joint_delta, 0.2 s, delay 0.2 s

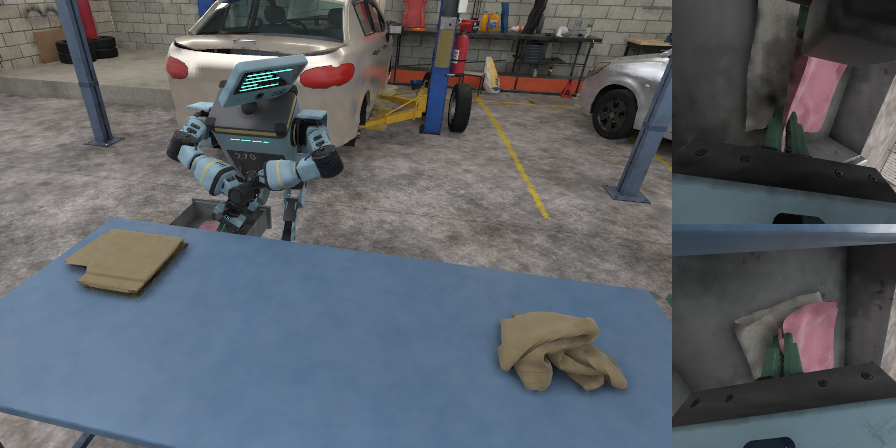R joints 130 -9 -117 70 -85 94 74, 523 -12 746, 5 -50 -86, 2 -87 50, 4. L joints 128 28 -115 127 53 -45 117, 415 -6 744, 22 -49 -84, -1 -87 50, 7. Torso joints 290. Base. Camera 1737 663 1588, -85 -15 -51, -19 98 2

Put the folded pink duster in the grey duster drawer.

R498497499497498499499496 L500501500500501500498498 B500500500
